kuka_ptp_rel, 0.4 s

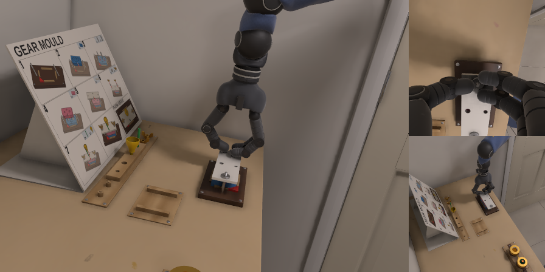R joints 106 49 -126 98 -65 7 -66, 774 -407 875, 0 0 -100, -92 -39 -1, 5, tips 0 -16 160, 15 11 161, -15 12 161. Torso joints 718. Base. Camera 438 355 1243, 44 -81 -38, -84 -52 16

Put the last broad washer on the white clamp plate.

PTP_REL {A1 -0.03, A2 -0.03, A3 -0.01, A4 -0.05, A5 0.03, A6 0.00, A7 -0.01}
GRIP(5.3)
SET_thumb({thumb_x 0.0, thumb_y -5.4, thumb_z 0.3})
SET_index({index_x 0.0, index_y 5.7, index_z 1.1})
SET_middle({middle_x 0.0, middle_y 6.3, middle_z 0.8})
